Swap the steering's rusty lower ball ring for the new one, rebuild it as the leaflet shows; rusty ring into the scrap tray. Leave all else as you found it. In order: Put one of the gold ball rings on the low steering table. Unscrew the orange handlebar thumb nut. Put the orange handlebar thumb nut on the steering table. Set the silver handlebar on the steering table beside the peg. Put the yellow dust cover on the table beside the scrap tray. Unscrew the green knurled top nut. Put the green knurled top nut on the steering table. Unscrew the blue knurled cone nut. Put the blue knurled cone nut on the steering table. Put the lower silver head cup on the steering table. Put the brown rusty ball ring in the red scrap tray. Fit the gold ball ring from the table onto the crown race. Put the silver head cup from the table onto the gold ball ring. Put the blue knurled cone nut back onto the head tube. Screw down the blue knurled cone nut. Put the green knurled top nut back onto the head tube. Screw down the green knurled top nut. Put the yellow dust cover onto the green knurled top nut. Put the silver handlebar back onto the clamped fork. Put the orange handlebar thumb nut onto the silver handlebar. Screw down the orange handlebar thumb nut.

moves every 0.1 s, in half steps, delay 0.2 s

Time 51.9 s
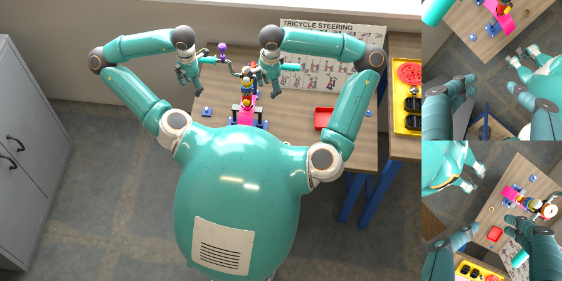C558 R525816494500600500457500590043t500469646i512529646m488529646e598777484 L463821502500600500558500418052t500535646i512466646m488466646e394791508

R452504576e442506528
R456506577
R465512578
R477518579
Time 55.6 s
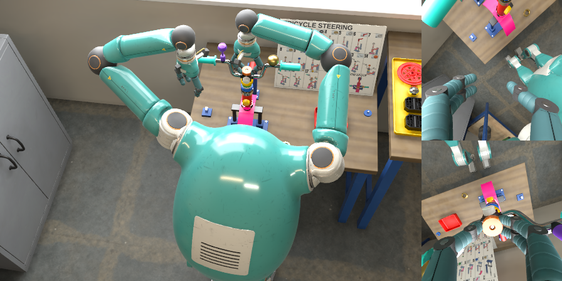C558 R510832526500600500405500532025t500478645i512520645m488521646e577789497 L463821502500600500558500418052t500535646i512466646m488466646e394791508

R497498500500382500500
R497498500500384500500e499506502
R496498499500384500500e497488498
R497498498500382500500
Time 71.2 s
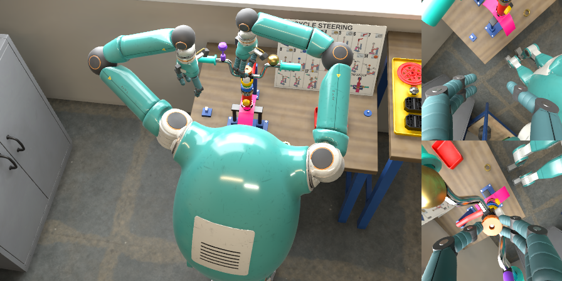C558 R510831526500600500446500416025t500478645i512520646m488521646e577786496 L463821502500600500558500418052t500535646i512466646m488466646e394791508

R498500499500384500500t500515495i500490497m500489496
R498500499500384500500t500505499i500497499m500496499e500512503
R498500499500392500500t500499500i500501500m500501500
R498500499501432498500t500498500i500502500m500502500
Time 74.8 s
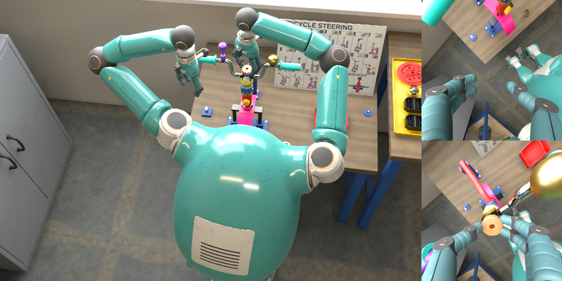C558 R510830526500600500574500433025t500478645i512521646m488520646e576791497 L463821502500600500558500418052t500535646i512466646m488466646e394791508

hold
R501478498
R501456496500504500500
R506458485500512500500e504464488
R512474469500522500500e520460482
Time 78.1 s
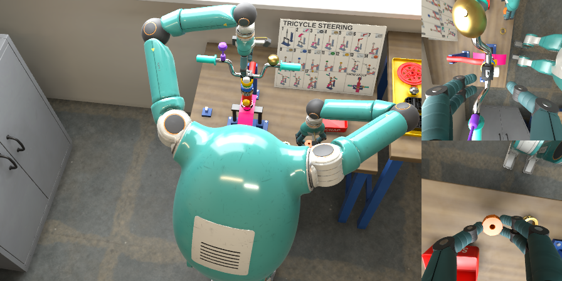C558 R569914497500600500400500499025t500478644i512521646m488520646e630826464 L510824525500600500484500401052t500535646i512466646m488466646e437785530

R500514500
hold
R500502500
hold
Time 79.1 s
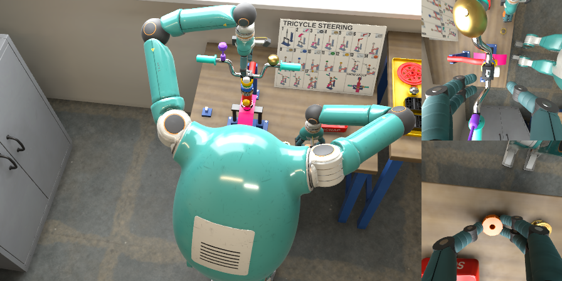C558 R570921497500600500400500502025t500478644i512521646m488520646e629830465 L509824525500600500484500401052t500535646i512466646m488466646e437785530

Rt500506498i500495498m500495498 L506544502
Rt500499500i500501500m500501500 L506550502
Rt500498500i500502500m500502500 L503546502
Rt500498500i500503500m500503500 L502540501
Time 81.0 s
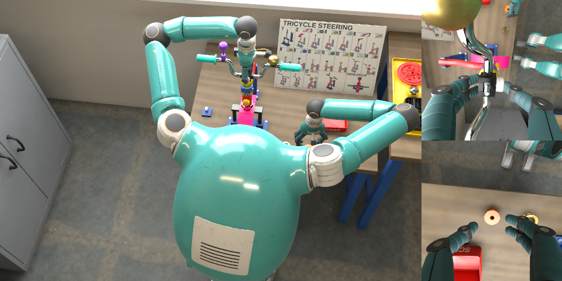C558 R570911497500600500400500502047t500467646i512531647m488532646e631825464 L510838525500600500483500401035t500526645i512474646m488474646e437792532

L502444501e504468491
L499440502
L494442501500494500500
L489450502500484500500
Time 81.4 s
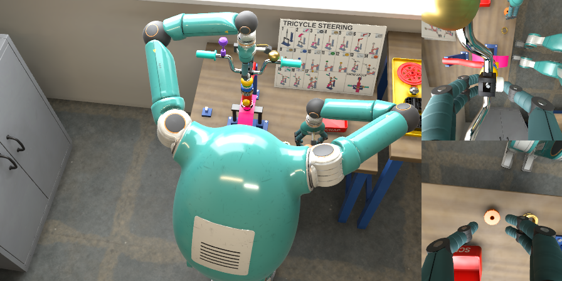C558 R570911497500600500400500502047t500467646i512531647m488532646e631825464 L511831525500600500484500401035t500526645i512474646m488474646e437788531

L481468506500470500500i500533487m500533486
L474486509500458500500t500462480
L468496511502448501500
L461496514502440501500e460488484
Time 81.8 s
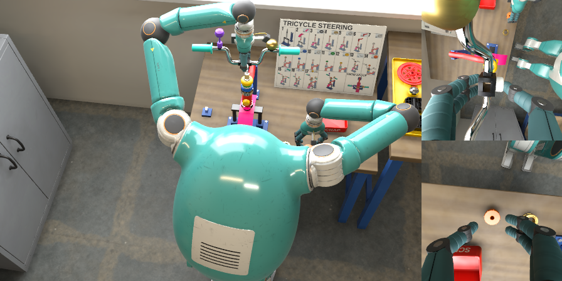C558 R570911497500600500400500502047t500467646i512531647m488532646e631825464 L508821526500600500496500400035t500526645i512474646m488474646e436784529

L461498514500438500500i500533486
L461498514500438500500
L461498514502438501500
L461498514502438501500
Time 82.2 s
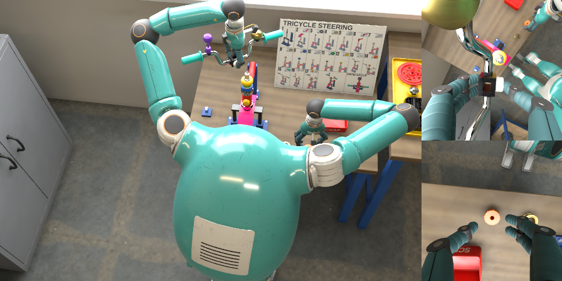C558 R570911497500600500400500502047t500467646i512531647m488532646e631825464 L500821529500600500539500408035t500526645i512474646m488474646e428782526

R500500500 L459504513500438500500
R500496500 L459512513500438500500e459500481
R499472502 L459532513502440501500e458504480
R499444502 L459552513502444501500e458514483
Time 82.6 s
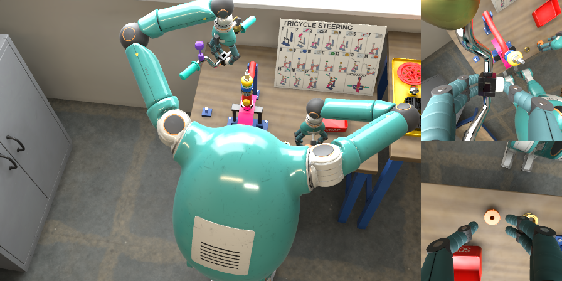C558 R570911497500600500400500502047t500467646i512531647m488532646e631825464 L491821532500600500577500436035t500526645i512474646m488474646e419782523

R493420503 L466578510500458500500e464526489
R491404506 L477596506500474500500e470530494
R488398506 L483606503500486500500
R485396507 L487608501502492501500
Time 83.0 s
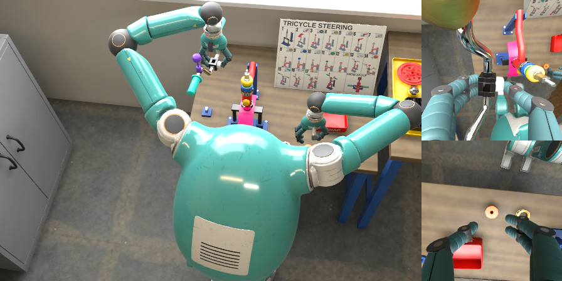C558 R569900497500600500400500502047t500467646i512531647m488532646e632818463 L483833535500600500596500472035t500526645i512474646m488474646e410786519

R484398506e493442503 L490608500502494501500
R485400507500500500500 L490606500500496500500
R484398509 L491606496500496500500
R483398510 L490608490
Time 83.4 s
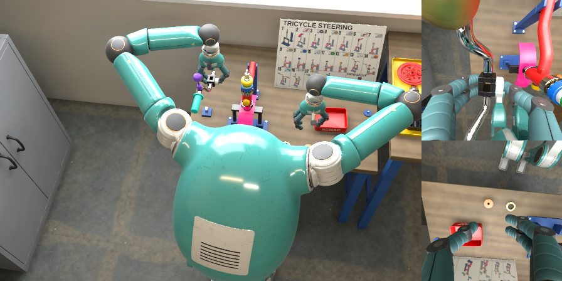C558 R566877498500600500400500502047t500467646i512532647m488532646e631806463 L480858536500600500598500481035t500526645i512474646m488474646e406794520

R479400512 L492606487500498500500e506540509
R474402513e474452516 L493606485e508540510
R462408520e463452528 L495606482e511546512
R447416527e451458542 L497604481e515548513
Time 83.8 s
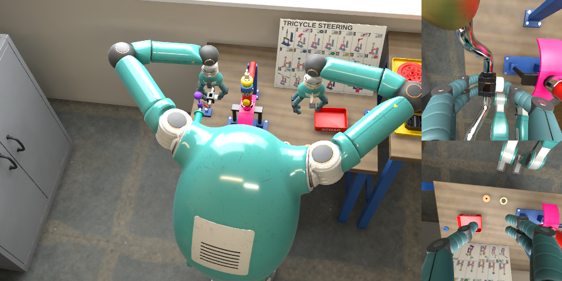C558 R562854500500600500400500502047t500467646i512532647m488532646e628796464 L478882534500600499599500483035t500526645i512474646m488474646e406803522

R433430533e441466554 L497600481
R425444538e431470557 L497588483
R418452540e425472555 L498566489t500462481
R414460543e421474550 L498544496502498501500
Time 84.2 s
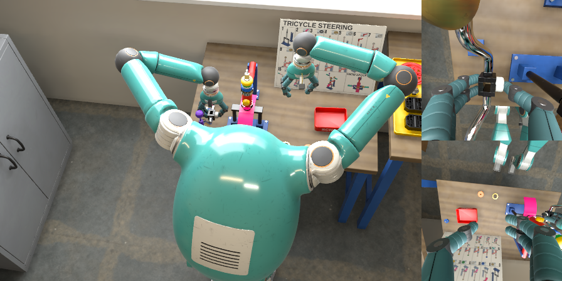C558 R551836506500600500400500502047t500467646i512532647m488532646e618786473 L477906530500600499599500483035t500526645i512474646m488474646e410814526

R411468543 L500530500
R410480545 L500522500
R409492546 L500512497
R413502544
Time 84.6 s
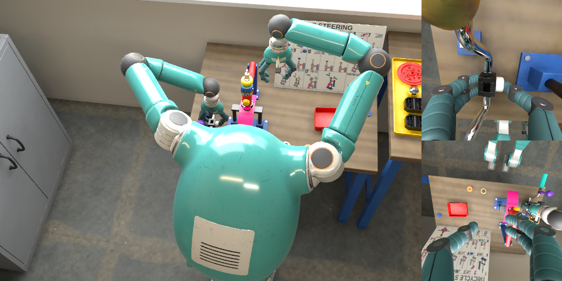C558 R532827515501600499400501502047t500467646i512532647m488532646e599780485 L477918529500600500599500484035t500526645i512474646m488474646e412821527

R428506537e425500523
R444506527e445498513
R471502514
hold
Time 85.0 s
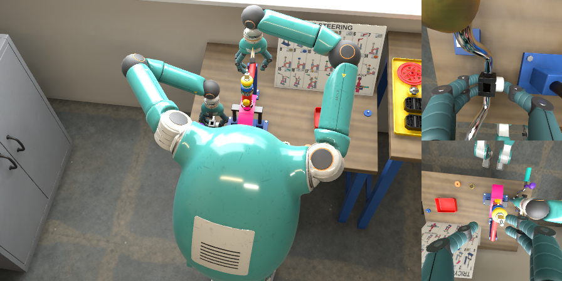C558 R513826524501600499400501502047t500467646i512532647m488532646e580780493 L477920529500600500599500484035t500526645i512474646m488474646e412822527

L500500500
hold
hold
hold
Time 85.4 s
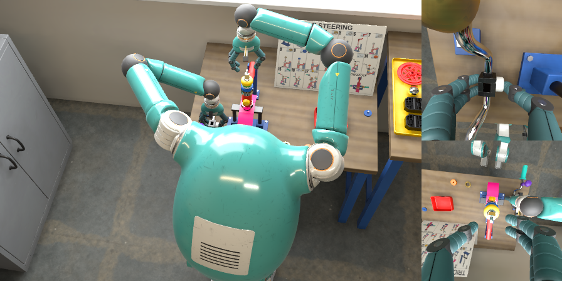C558 R509826526500600500400500502047t500467646i512532647m488532646e576780493 L477920529500600500599500484035t500526645i512474646m488474646e412822527

hold
Li500533486
hold
hold
hold
hold
hold
hold
hold
hold
Lm500533485
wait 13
R500520500 L500500500500502500500t500476491i500521493m500521493
R499540502 Lt500496499i500504499m500504499
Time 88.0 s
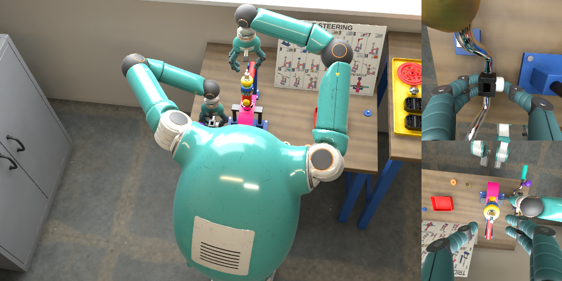C558 R510826526500600500400500502047t500467646i512532647m488532646e576780493 L476920529500600500599500484035t500526645i512474646m488474646e412822527

R500552503 Lt500501500i500499500m500499500
R502556501 Lt500502500i500498500m500498500
R502550501 L502500501500498500500t500502500i500497500m500497500
R500540500 Lt500505500i500494500m500494500
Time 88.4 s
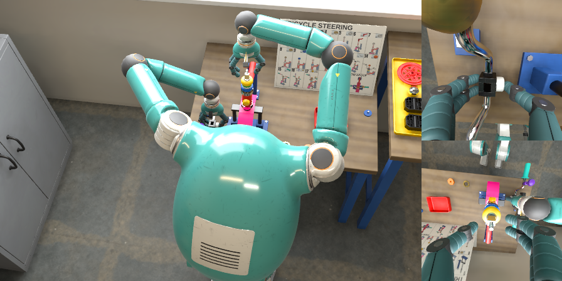C558 R510835526500600500400500502047t500467646i512532647m488532646e577784495 L476920529500600500598500483039t500529645i512472646m488472646e412822527

R500532500e503510502 L500500500t500506500
R500526500t500505500i500496500m500496500 L498498499
R500514500i500495500m500495500 L500484500
R500504500500502500500t500506500i500495500m500495500 L500468500
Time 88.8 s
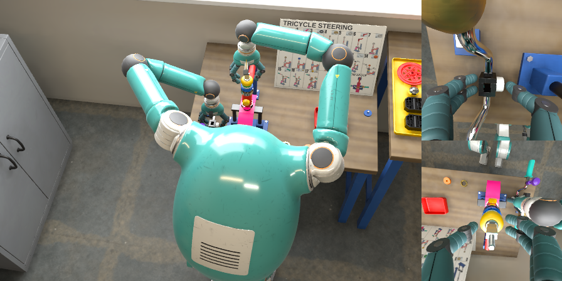C558 R510844526500600500400500502047t500467646i512531647m488532646e578789496 L477920529500600500599500484050t500534645i512467646m488467646e412823527

Rt500505500i500495500m500495500 L500462500
R500500500500498500500t500502499i500499500m500499500 L500460500
Rt500505498i500497499m500498499 L500462500
Rt500506498m500497499 L500468500
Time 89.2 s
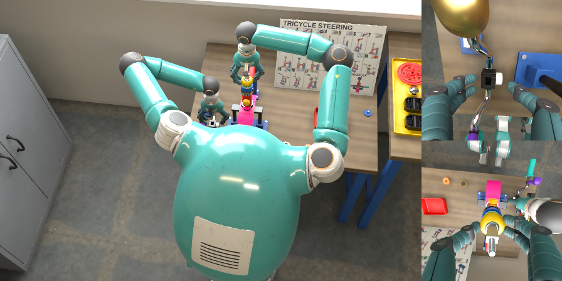C558 R510845526500600500400500503037t500472646i512527647m488526647e578789496 L477913529500600500599500484052t500535645i512466646m488466646e411819526

Rt500507498i500495499m500496499 L502480501
L500494500
hold
hold
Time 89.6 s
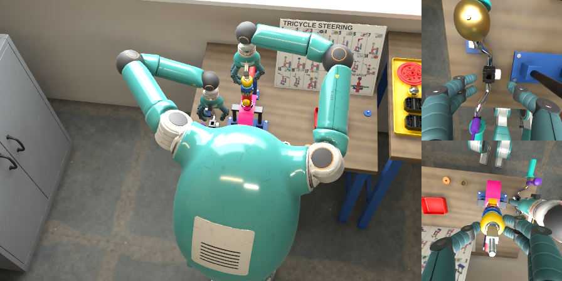C558 R510845526500600500400500502036t500473645i512526646m488526646e578789496 L477907529500600500599500484052t500535645i512466646m488466646e409816525

Rm500496499
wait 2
R498474499 L500470500
R498450499 L500438500
R498436499 L498412503499500494500e475446480
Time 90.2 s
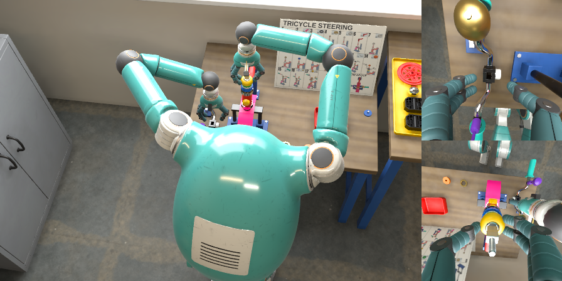C558 R510845526500600500400500502036t500473645i512526646m488526646e578789496 L476906529499600500599501484052t500535645i512466646m488466646e409816525

R500434500e495482494 L493400507498500486500t500496500i500504500m500504500e459440464
R503434500e494466488 L481404516493500468500i500505500m500505500e424446430
R506442499e494460484 L472418527488502448500t500496500
R515452496 L467438533489500436500t500497500
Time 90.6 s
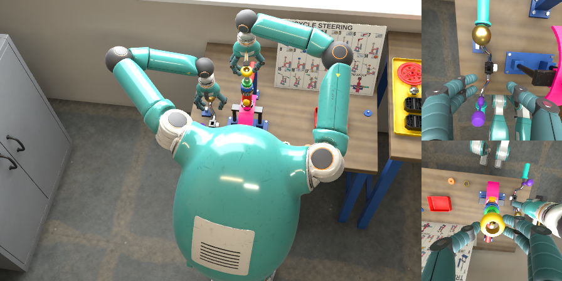C558 R510831526500600500400500502035t500473645i512526647m488526646e577784495 L476887530508600499598492484049t500533645i512468646m488468646e403805520

R530474492 L467456533490500434500
R555486487 L477468533491500440500t500498500i500502500m500502500
R580496480 L488478528492500445500t500500501i500501500m500501500
R595506476 L499484519493500451500
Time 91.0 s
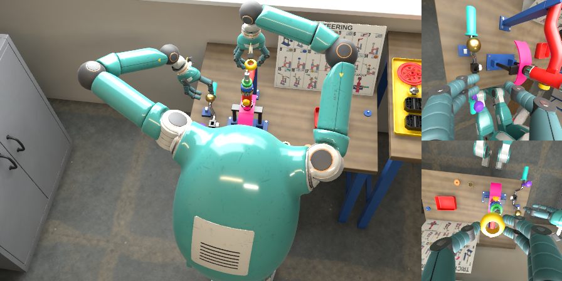C558 R515822525500600500400500501035t500473645i512526647m488526646e579778492 L469874537552585491584448486042t500530645i512471646m488471646e385798500

R602512473e594508460 L510488514494500457500i500499500m500499500
R602520473 L528494509492502453500
R598528476 L549498507491502443500
R596536477 L574504503490500437500
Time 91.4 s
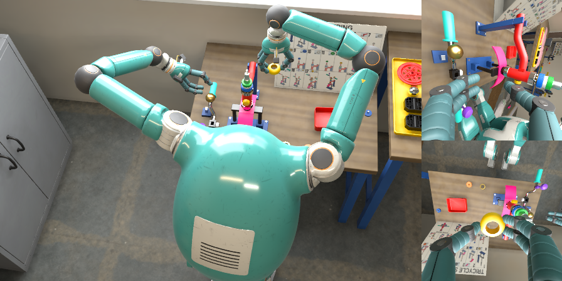C558 R536823519500600500400500502035t500473645i512526647m488526646e598780485 L471870541578561487560421490042t500530646i512471646m488471646e382799496

R595536476 L593510499490500434500
R594540473e572522438 L590512497492498441500e539588556
R595546476e566522434 L573510497493498454500e537580541
R588552479e557528435 L543504498495498472500e526552523
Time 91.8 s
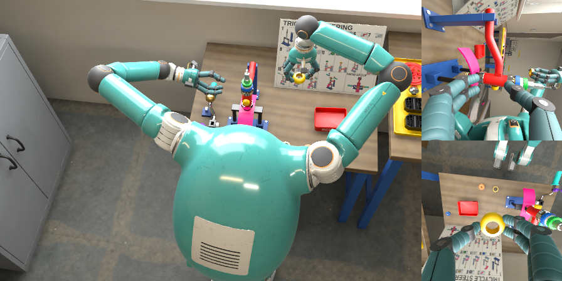C558 R557831514500600500400500501035t500473645i512526647m488526646e616786474 L488871541597518483517402497042t500530646i512471646m488471646e388812507

R581562478e548530441 L516502499498498489500
R570574480
R560584484 L501500498
R550592488
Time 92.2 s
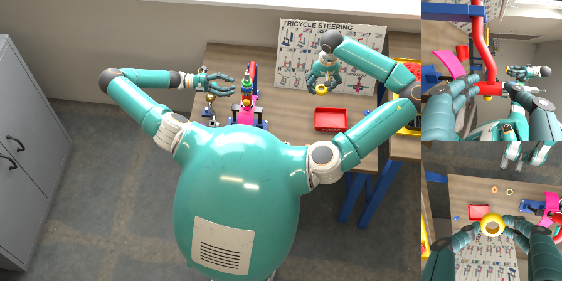C558 R576844509500600500400500502035t500473645i512526647m488526646e630792460 L496871541599500484500400500042t500530646i512471646m488471646e393824513

R537596492
R525600493
R518604495e508534496
R513604495e504532501
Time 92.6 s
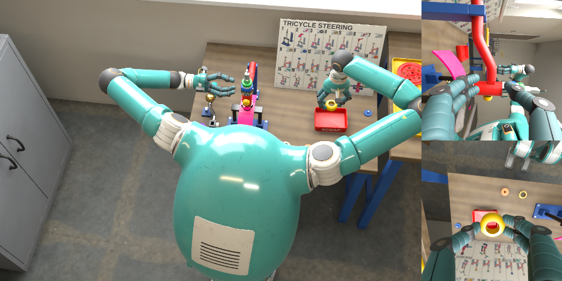C558 R586865507500600500400500502035t500473645i512526647m488526646e636800452 L496871541599500484500400500042t500530646i512471646m488471646e393824513

R512604496
R511604498
R511604498
R512604496
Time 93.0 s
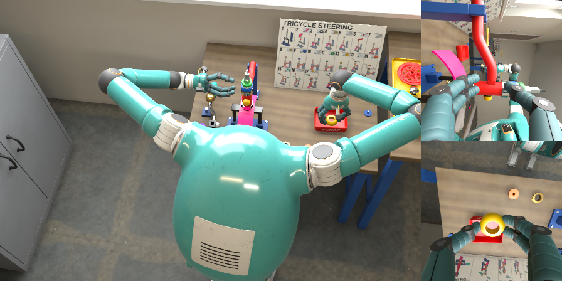C558 R589888506500600500400500502035t500473645i512526647m488526646e637808452 L496871541599500484500400500042t500530646i512471646m488471646e393824513

R512604496
R510590497
R507568497e493528510
R504548498e494516508
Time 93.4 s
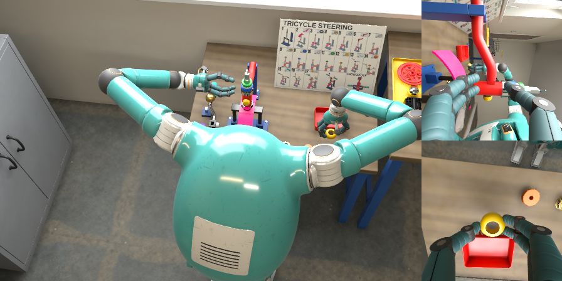C558 R592911506500600500400500502035t500473645i512526647m488526646e637820454 L496871541599500484500400500042t500530646i512471646m488471646e393824513

R500532500t500506499i500494498e494518505
R500518500
R500506500
hold
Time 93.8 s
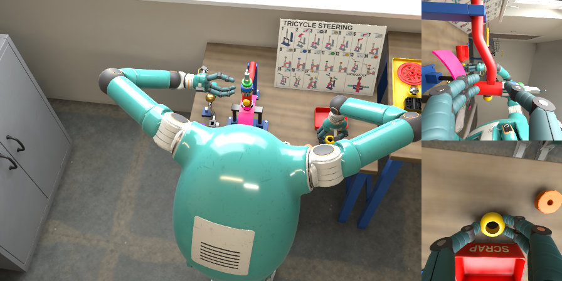C558 R592921506500600500400500502035t500473645i512526646m488526646e635826456 L496871541599500484500400500042t500530646i512471646m488471646e393824513

hold
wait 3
R500504500
R500508500
R500510500
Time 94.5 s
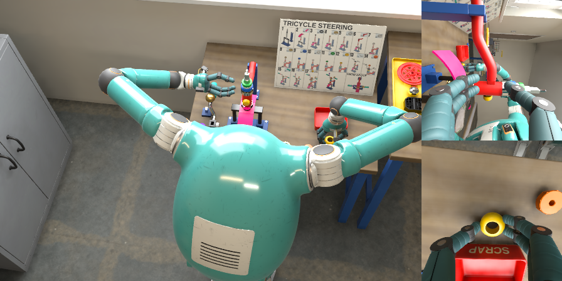C558 R592921506500600500400500502035t500473645i512526646m488526646e635826456 L496871541599500484500400500042t500530646i512471646m488471646e393824513

R500500500
hold
hold
hold
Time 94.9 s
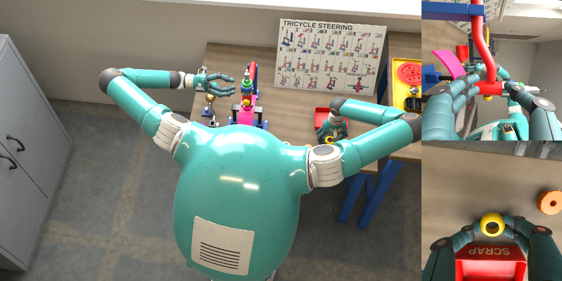C558 R592922505500600500400500502035t500473645i512526646m488525646e635827456 L496871541599500484500400500042t500530646i512471646m488471646e393824513

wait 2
Rt500505499i500497500m500498500
R500500500500502500500t500501500i500499500m500499500
Rt500499500i500501500m500501500
R500500500500498500500t500498500i500502500m500502500
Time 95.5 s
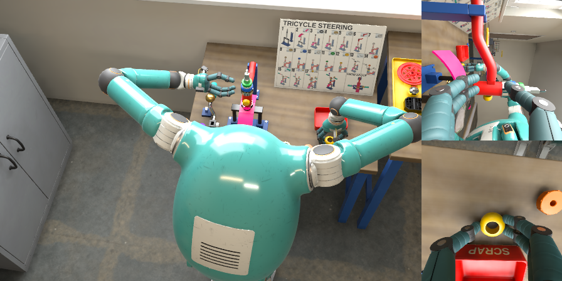C558 R592922506500600500400500502036t500473646i512526646m488526646e635827456 L496871541599500484500400500042t500530646i512471646m488471646e393824513

Rt500497500i500503500m500504500
R500496500t500497500i500503500
R500472500500502500500i500503500
R499442502500506500500t500501500i500499500m500498500
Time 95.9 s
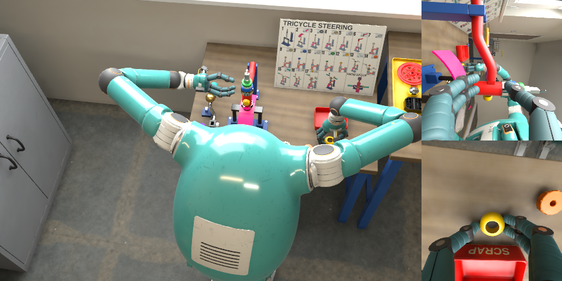C558 R592922506500600500400500502041t500470646i512528646m488529646e635827456 L496871541599500484500400500042t500530646i512471646m488471646e393824513

R493416503500526500500m500498500
R488404504500550500500
R485400504500566500500
R482400505500572500500e503450495
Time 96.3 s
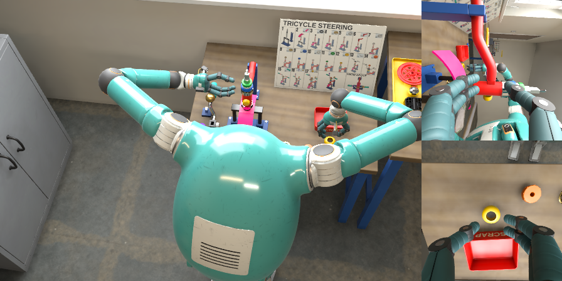C558 R591907506500600500401500516041t500470646i512528646m488528646e637821454 L496871541599500484500400500042t500530646i512471646m488471646e393824513

R482402505499574502500
R482402505499576502500
R484400506500576500500
R482402505500576500500
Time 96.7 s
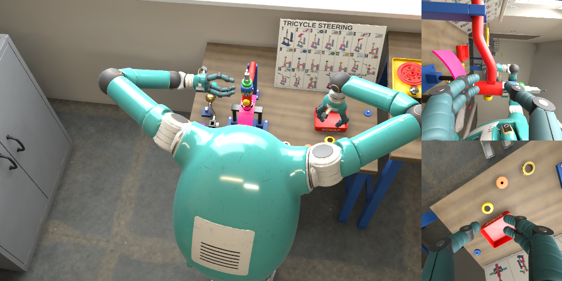C558 R588885507500600500424500565040t500471646i512528646m488528646e637811452 L496871541599500484500400500042t500530646i512471646m488471646e393824513

R482402505500576500500
R479404505499576502500e489458509
R471406509499576502500e483454517
R462410512500576500500
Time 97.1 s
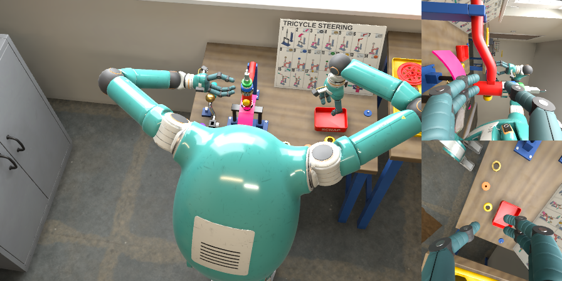C558 R584863507500600501472499596040t500471646i512528646m488528646e636803453 L496871541599500484500400500042t500530646i512471646m488471646e393824513

R449418513500576500500
R437422517500574500500
R423434519499570502500
R414442523500568500500e440458561
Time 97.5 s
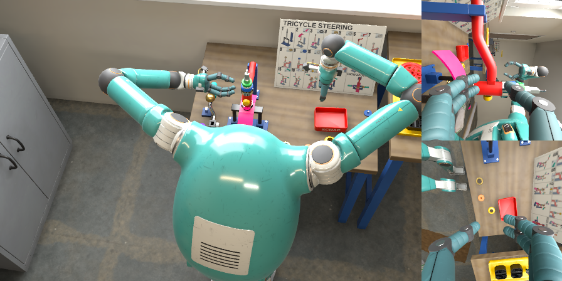C558 R574844510500600501529499596040t500471646i512528646m488528646e631793458 L496871541599500484500400500042t500530646i512471646m488471646e393824513

R408454524500562500500e434458559
R402462524502556501500e428462557
R400468525502554501500e422466555
R398470527500552500500e415468553
